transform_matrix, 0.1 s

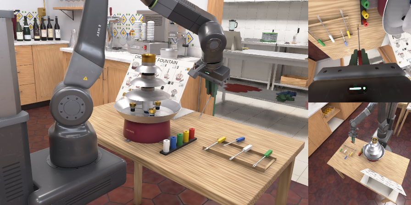R 488 -221 980, 48 19 -86, 1 97 23, 11. Base. Camera -366 -697 1219, 72 63 -29, 67 -75 3
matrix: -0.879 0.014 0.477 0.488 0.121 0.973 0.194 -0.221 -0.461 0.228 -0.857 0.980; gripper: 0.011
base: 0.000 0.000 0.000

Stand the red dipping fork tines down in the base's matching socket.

matrix: -0.792 0.003 0.610 0.488 0.145 0.972 0.183 -0.196 -0.593 0.234 -0.771 0.972; gripper: 0.000
